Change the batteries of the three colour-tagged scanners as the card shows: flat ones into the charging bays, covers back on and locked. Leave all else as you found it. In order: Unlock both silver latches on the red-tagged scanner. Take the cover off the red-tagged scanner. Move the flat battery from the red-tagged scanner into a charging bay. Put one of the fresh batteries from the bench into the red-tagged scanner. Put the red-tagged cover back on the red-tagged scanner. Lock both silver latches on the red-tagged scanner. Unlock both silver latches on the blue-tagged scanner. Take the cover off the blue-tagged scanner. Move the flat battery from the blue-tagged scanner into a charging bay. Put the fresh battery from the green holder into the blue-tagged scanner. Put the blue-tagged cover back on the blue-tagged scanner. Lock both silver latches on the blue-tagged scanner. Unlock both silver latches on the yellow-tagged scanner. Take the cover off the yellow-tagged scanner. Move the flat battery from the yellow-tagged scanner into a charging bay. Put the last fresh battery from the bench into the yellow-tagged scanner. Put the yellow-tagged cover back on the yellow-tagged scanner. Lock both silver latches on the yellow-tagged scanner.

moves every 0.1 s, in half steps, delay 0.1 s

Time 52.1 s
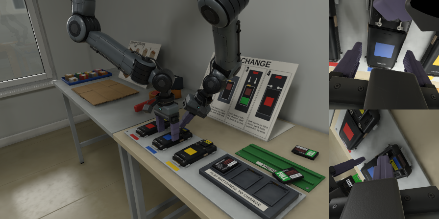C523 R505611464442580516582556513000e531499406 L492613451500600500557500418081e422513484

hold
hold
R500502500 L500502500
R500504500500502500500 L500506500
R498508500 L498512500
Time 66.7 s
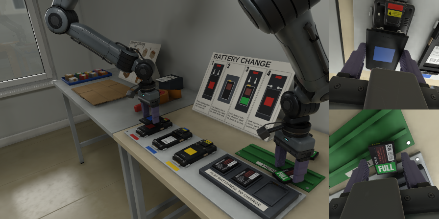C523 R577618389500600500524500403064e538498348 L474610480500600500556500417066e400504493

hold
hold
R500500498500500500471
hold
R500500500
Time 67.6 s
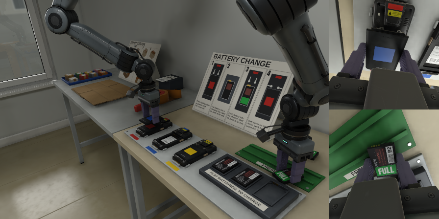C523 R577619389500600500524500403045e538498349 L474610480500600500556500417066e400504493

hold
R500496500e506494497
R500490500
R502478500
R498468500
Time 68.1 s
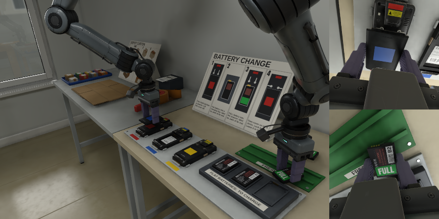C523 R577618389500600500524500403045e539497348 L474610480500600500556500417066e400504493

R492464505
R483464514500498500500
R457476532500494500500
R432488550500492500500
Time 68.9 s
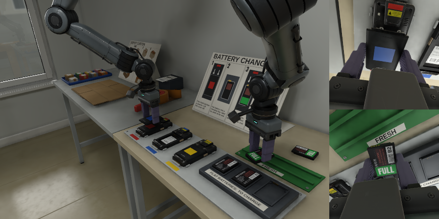C523 R558609404500600500532500405045e534498343 L474610480500600500556500417066e400504493

R404500571500488500500
R406500571500488500500
R406500571500488500500e476524544
R406500571500488502500e478524548
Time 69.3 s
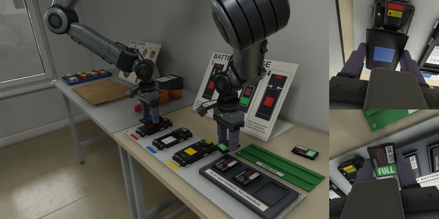C523 R535609422500600500542500409045e526505352 L474610480500600500556500417066e400504493

R408500573500490500500e475524553
R406500571500490500500
R404500571500488500500
R408502569500488500500
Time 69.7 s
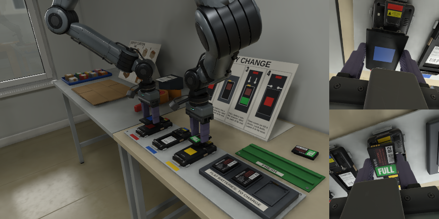C523 R514609438500600500549500413045e520511365 L474610480500600500556500417066e400504493

R415504564500488500500
R425506557500490500500e476508562
R449506539500494500500
R474506522
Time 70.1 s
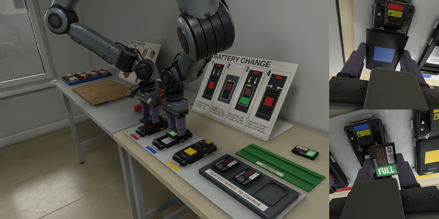C523 R498610450500600499556499417045e515513375 L474610480500600500556500417066e400504493

R491504507
R496502500
hold
hold
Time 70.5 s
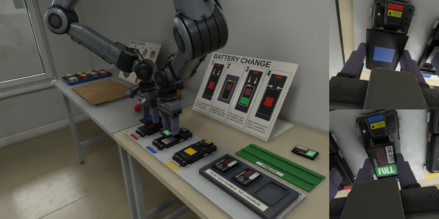C523 R494611453500600500556499417045e514513379 L474610480500600500556500417066e400504493

R502500500
hold
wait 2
R496502496498498496500
R491504493495498492500
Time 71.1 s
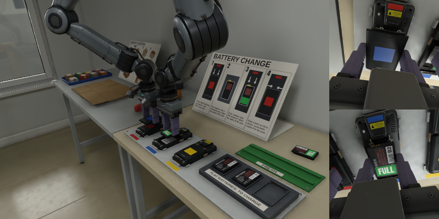C523 R494611453501600499557498418045e514513379 L474610480500600500556500417066e400504493

R489508491495500490500
R491512491495500490500
R493516495
R498514500
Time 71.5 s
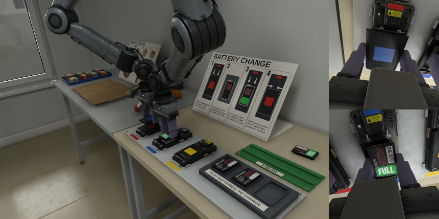C523 R492614451507600496557492418045e513513382 L474610480500600500556500417066e400504493

R502510500500500498500
R500506500
R494502501
R492500501500500502500
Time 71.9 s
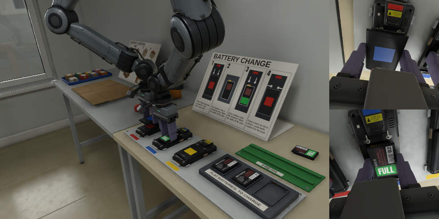C523 R492615451508600495557492418045e512513383 L474610480500600500556500417066e400504493

R494504501501500506500
R500506500501500512500
R502506500501500514500
R502506500501500512500
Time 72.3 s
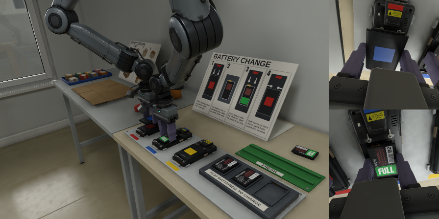C523 R492617451501600496557496418045e512513382 L474610480500600500556500417066e400504493

R500506500501500508500
R500504498
hold
hold
R500502498500500500510
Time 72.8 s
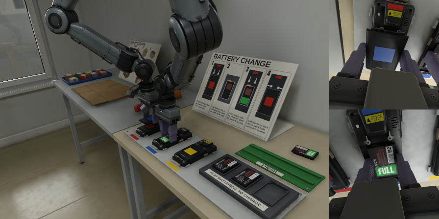C523 R492617451497600497558499418045e511513382 L474610480500600500556500417066e400504493

R500502498500500500512
hold
hold
hold
R498500500
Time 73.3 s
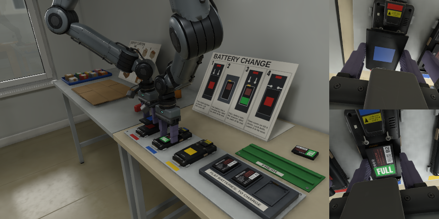C523 R492617451497600497558499418057e512513381 L474610480500600500556500417066e400504493

R498498500
R500492500
R502478500
R502468498
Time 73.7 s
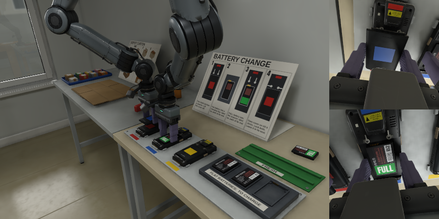C523 R492616451497600497558499418057e512513381 L474610480500600500556500417066e400504493

R506462499504496500500
R514464501508488501500e524494476
R536474499519472506500 L505500493
R556486499527454512460 L512500483
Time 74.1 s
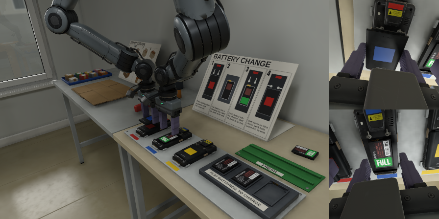C523 R495607451495600504566507425057e517512374 L474610480500600500556500417066e400504492

R570494496532442519460 L526500457
R572498495534436525460 L538500436
R572498493535434529460 L549502423
R570498492531432533463 L553502417
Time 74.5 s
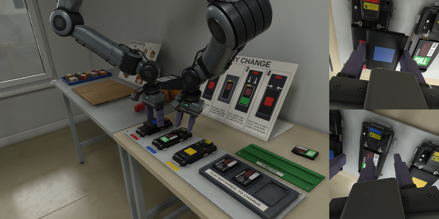C523 R508607450476595520587530461030e530507368 L481610469500600500556500417066e405507491

R563496490525436534500 L549500421500498500500
R557494491519442530500 L542500430
R537494493510460523500 L528500451
R522494498505480514500 L514500475
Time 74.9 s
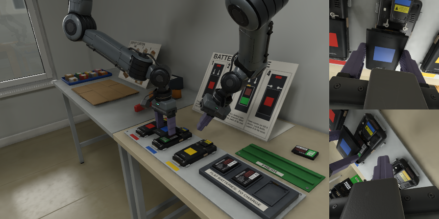C523 R522605447445582517583554510000e543498384 L491610452500600500557500418066e419512485

R508500499503492506500 L503500492
R502502498
hold
hold
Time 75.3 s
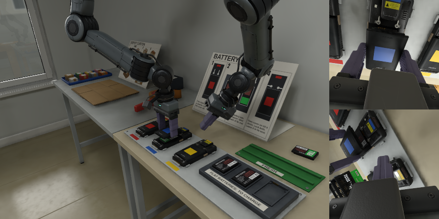C523 R523605447442580516581556514000e543497388 L492610451500600500557500418066e420513484

L500502500502500498500
L500506502503500494500
L498512502505502493500
L498516504505502493500
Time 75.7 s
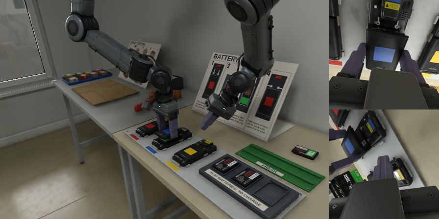C523 R523605447442580516582556514000e543497388 L492611451503600502557500418066e420513485

L500518502
L500518500
L502514498
L500508500
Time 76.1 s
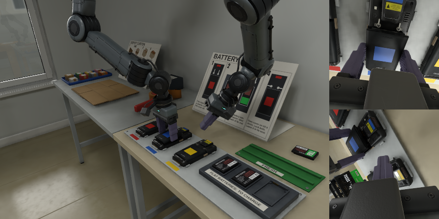C523 R523605447442580516582556514000e543497388 L491615451505600504556500417066e421513485

L498502500
L496500496
L496502496498500502500
L498506500496500504500
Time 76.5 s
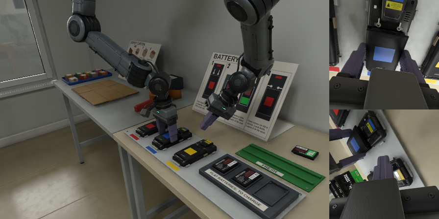C523 R523605447442580516582556514000e543497388 L491616451505600503556500417066e421513485

L500508502495500507500
L502510500495500507500
L502508500
L502506502
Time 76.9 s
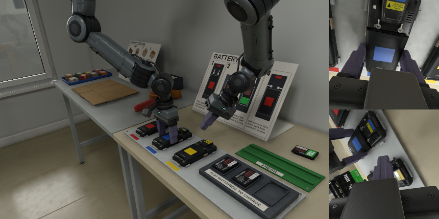C523 R523605447442580516582556514000e543497388 L491617451501600500556500417066e422513483

L502506502500500500500
hold
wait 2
L500500502
L500496502
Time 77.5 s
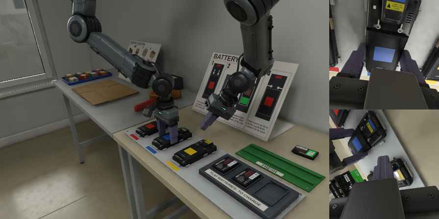C523 R523605447442580516582556514000e543497388 L491617451500600500556500417066e423513482

L500494500
L502494500
hold
hold
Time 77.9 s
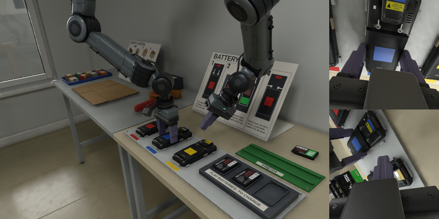C523 R523605447442580516582556514000e543497388 L491617451500600500556500417066e422513483

hold
L500500500
L500502500
L500504500
L500504500500500500510
hold
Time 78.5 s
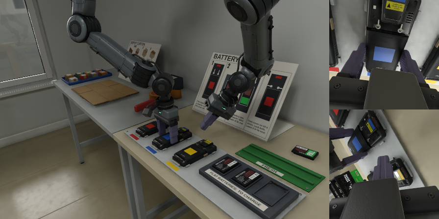C523 R523605447442580516582556514000e543497388 L491617451500600500556500417066e422513482

hold
hold
hold
L500492500
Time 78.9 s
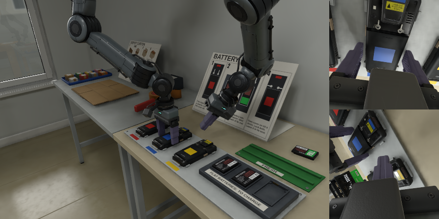C523 R523605447442580516582556514000e543497388 L491617451500600500556500417076e423513482

L500484500
L502482502498500502500
L507484505497500506460
L513490509491500515460
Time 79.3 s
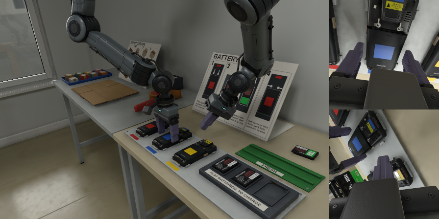C523 R523605447442580516582556514000e543497388 L491614451499600499556500417076e421513483

L519496512484498522460
L524498518480498528460
L524496520479500530460
L526496518478500528473
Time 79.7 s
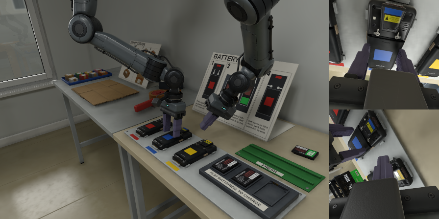C523 R523605447442580516582556514000e543497388 L495613454485598489557500418045e427514476

L521496514482500526500
L515496509488500519500
L509496505493500511500
hold
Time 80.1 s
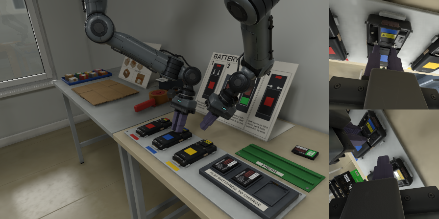C523 R524605447442580516582556514000e543497388 L500612457467591477557500418018e441514470

L500500500
hold
hold
L500506500
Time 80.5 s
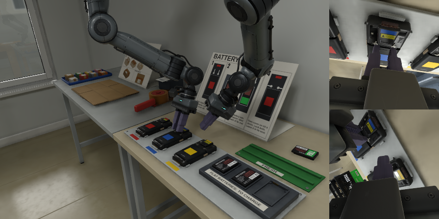C523 R523605447442580516582556514000e543497388 L500612457465591476557500418018e443514470

L500510500
L500512500
L500512500500500500529
L500510500
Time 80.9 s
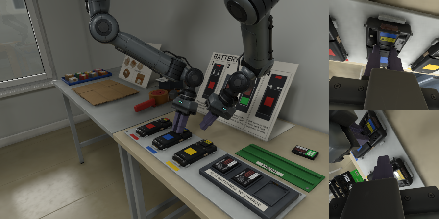C523 R523605447442580516582556514000e543497388 L500614457465590476557500418018e444514470

hold
hold
hold
hold
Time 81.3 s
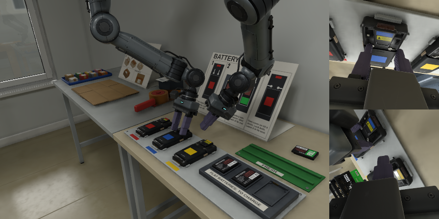C523 R524605446442580516582556513000e543497388 L501614456465590476557500418046e445514470

hold
L491510507
L486508505
L482508502
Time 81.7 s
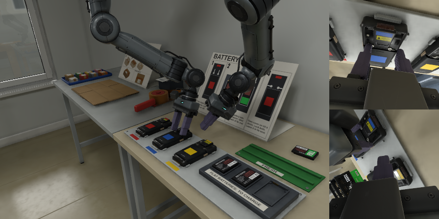C523 R524605447442580516582556514000e543497388 L501614456466591476557500418046e444514470

L478508498
L477506494
L479506494
L486500495
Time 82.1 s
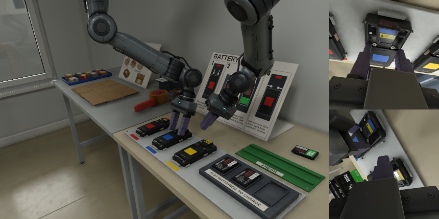C523 R524605447442580516582556514000e543497388 L499614456466591476557500418047e442514470

L488496495
L494490497
L504484498500500500500
L501486494
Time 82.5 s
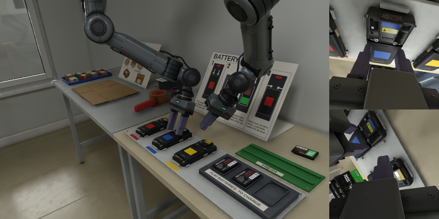C523 R523605447442580516582556514000e543497388 L498612455466591476557500418047e440514469

L497492494
L500498496
hold
hold
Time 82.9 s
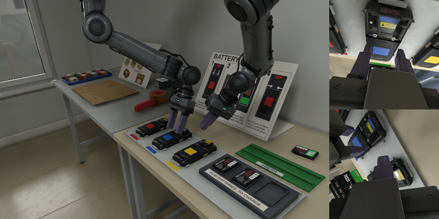C523 R523605447442580516582556514000e543497388 L497611454465591476557500418047e439514468

hold
B500499500
B502491500
B504477500
B507462500
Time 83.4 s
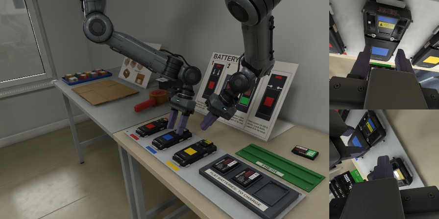C523 R524605446442580517581556514000e544497387 L498611453465591476557500418047e440514467

B509452500
B510448500
B509450501
L498500502 B507459501
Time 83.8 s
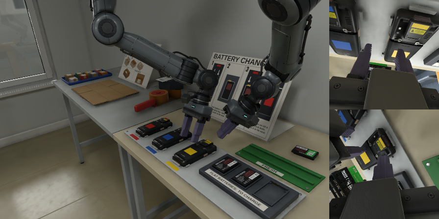C523 R539605425442580516582556514000e558497366 L513611432465591476557500418047e454514446

B505473500
R495500507500500500500
hold
hold
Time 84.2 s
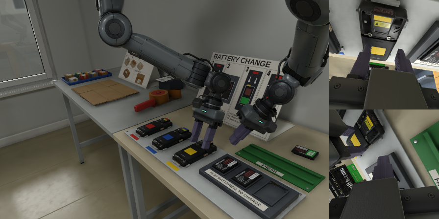C523 R543605419442580516582556513000e563497360 L517611426465591476557500418047e459514440

hold
hold
hold
hold
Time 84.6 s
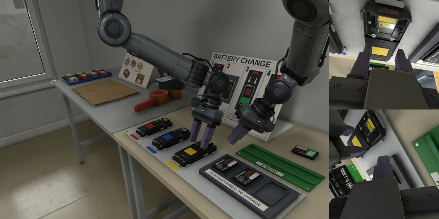C523 R542605420442580516582556513000e562497361 L516611427465591476557500418047e458514441

hold
hold
R500498500 L500498500
Re507510485 Le492512497
Re512520477 Le488522495
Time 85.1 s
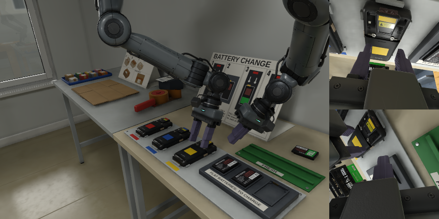C523 R542605420442580516582556513000e563498359 L517610427466591476557500418047e458514441

Re514524473 Le484528495
Re514526473 Le484530495
Re514528473 Le483534493
Re514530473 Le483536493
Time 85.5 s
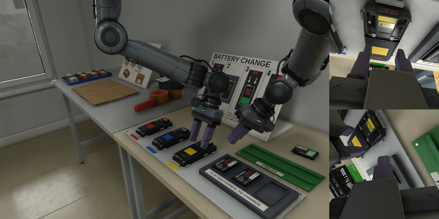C523 R542605420442580516582556513000e565502355 L517610427466591476557500418047e455519440

Re512530475 Le485536493
Re510528479 Le488534495
Re509524483 Le489530495
R500502500e507520487 L500502500e492524497
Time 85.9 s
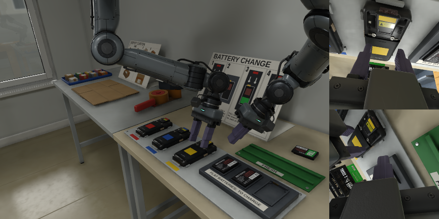C523 R542605420442580516582556513000e568509349 L517610427466591476557500418047e451527439

Re505516491 Le496518498
hold
hold
hold
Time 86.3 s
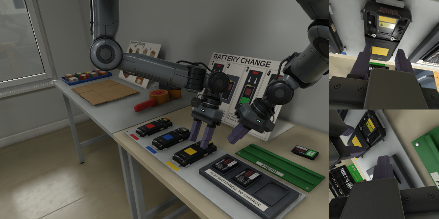C523 R542605420442580516582556513000e569512347 L516610427465591476557500418047e450531438

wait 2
L496506504
L493510509
L495514507
L500514504
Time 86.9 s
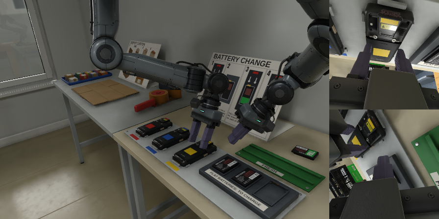C523 R542605420442580516582556513000e569512347 L516612428465591476557500418047e450531438

L504512504
L506510503
L509506505
L511504507
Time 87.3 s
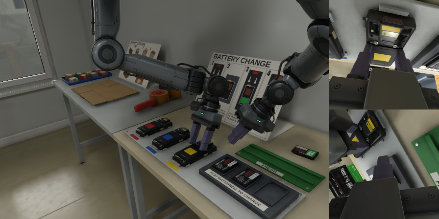C523 R542605420442580516582556513000e569512347 L516614428465591476557500418047e451531439

L511502509
R500500500 L511502509
L509500507
L507500505500500500491
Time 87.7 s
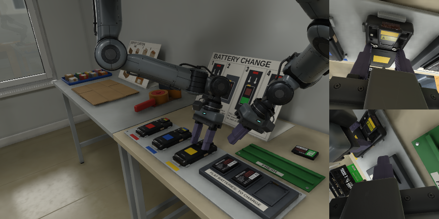C523 R542605420442580516582556513000e569512347 L518615429465590476557500418047e453531439

hold
hold
hold
hold
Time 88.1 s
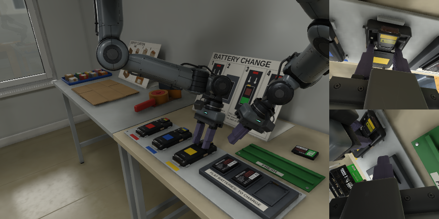C523 R542605420442580516582556513000e569512347 L519614430465590476557500418038e454531439

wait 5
L498496498500500500540
L498490498502500498540
L496488498504500496540
R498500502 L492490497505500491540
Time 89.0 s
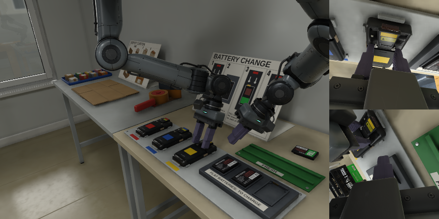C523 R542605420442580516582556513000e569512347 L519613430466591476557500418038e453531439

R493502507 L483498490514500481532
R481506516 L474504480523500468500
R461512534 L468506477525500464500
R441516554 L470504477523500466500
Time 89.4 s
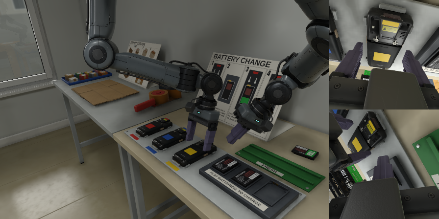C523 R540606422442580516582556513000e567514351 L514613427483598489557501418081e438530453

R433518562 L479502486518500474500
R434518564 L485502493510500483500
R448514547 L493502495
R470508527
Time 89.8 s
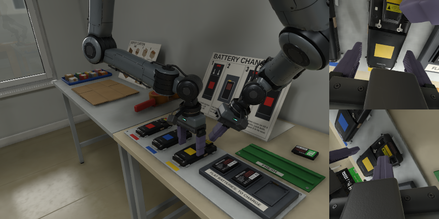C523 R525610436442580516581556514000e560517362 L510613424500600500557500418081e437530469

R491502509
R498500502
R500500500500502500500
hold
